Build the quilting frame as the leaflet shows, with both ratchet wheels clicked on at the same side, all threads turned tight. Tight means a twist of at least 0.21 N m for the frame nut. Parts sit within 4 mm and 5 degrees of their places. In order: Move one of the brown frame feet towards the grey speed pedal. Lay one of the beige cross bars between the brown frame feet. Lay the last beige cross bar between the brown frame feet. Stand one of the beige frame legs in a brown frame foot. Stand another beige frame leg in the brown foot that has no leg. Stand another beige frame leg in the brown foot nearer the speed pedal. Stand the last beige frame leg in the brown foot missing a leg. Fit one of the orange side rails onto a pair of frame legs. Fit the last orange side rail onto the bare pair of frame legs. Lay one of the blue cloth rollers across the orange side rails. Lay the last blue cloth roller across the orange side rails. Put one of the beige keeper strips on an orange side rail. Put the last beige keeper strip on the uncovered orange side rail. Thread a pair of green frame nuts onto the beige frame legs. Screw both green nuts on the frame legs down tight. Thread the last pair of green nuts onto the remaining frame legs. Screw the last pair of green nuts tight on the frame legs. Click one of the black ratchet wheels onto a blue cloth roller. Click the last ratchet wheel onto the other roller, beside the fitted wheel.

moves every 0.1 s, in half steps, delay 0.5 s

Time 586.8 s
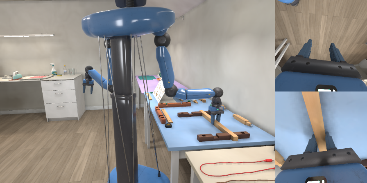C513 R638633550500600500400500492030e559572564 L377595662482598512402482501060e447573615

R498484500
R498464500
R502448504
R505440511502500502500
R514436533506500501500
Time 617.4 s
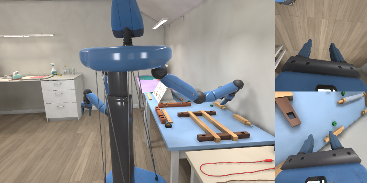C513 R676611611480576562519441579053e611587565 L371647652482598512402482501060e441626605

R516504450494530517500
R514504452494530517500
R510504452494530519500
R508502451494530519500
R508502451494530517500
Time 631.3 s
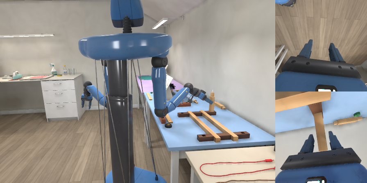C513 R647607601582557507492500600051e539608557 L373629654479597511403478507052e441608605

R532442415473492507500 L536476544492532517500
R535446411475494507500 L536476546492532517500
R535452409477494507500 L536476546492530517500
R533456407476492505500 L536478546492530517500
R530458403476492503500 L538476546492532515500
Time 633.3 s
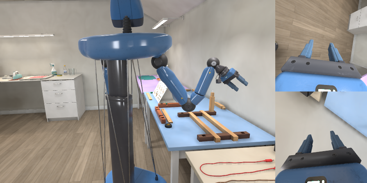C513 R662559518573565478464564568061e586593541 L416603705444576534497457590052e442607622

L514494512
L504498503500502500500
hold
hold
hold
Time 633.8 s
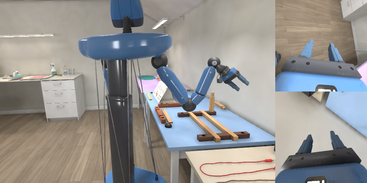C513 R662559517573565478464564568061e586592540 L429597717445571544527465590052e447605629

hold
L498498498
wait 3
B500501499
B501504497
B502509493
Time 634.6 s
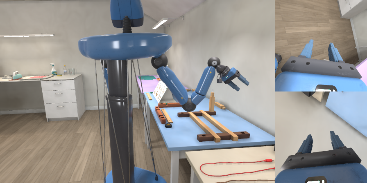C513 R662559517573565478464564568061e586592540 L430596718446570546531466589052e447605630

L498502500 B504514490
B505518486
B506523483
B507527479
B509531476
B511535473
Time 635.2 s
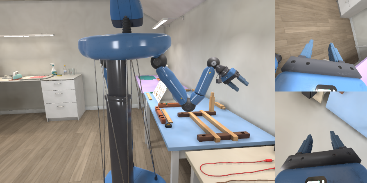C513 R660559515572565477465564569061e584592541 L431596720447570547533466588052e446605632

B512539470
B513542467
B514546464
B515549462
B516552459
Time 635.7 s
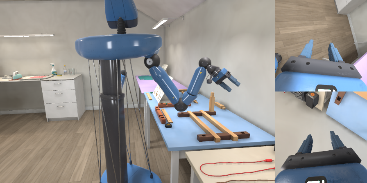C513 R645559512570565471470564571061e572592543 L432596734451570551539466585052e441605643

B517555457
B518558455
B518560453
B519562451
B520565450
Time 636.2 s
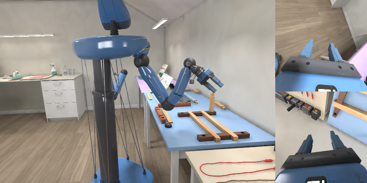C513 R618559509566565462480564574061e551592549 L438596758458570557551466579052e434605666

B521567449
B522567447
B522568446
B522569446
B522569446
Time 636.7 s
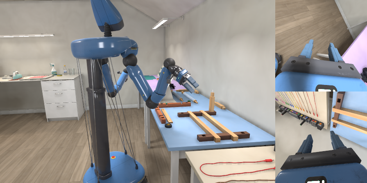C513 R582559510558565450494564577061e524592561 L450596788469570564564466569052e430605697

B523570445
B523570445
B522570446
B522569447
B521567447
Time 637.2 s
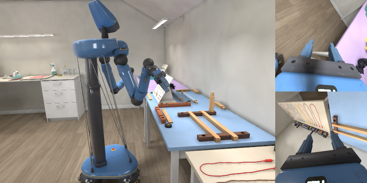C513 R542559520546565440510564576061e496592582 L470596819483570569577466554052e432605734

B521566448
B520564449
B520563451
B519561453
B518559455
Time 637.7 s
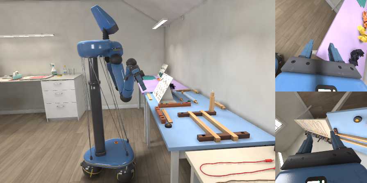C513 R505558539533565431526564572061e473592608 L497597846498570571586466537052e442605771

B517556456
R501500498 B516553458
B515550461
B514546464
B513543467
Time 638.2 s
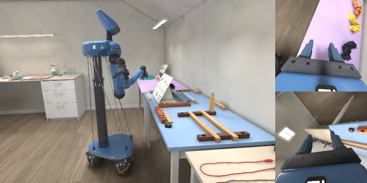C513 R475558562519565426539564566061e456592636 L526596864511570570592466520052e457605802

B512539469
B511536472
B509532475
B508528479
B506523482
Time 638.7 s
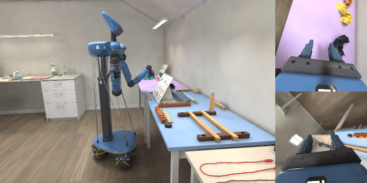C513 R454558584507565424549564559061e447592661 L551597875522570567594466505052e474605824

B505519485
B504514489
B503510492
B501505496
hold
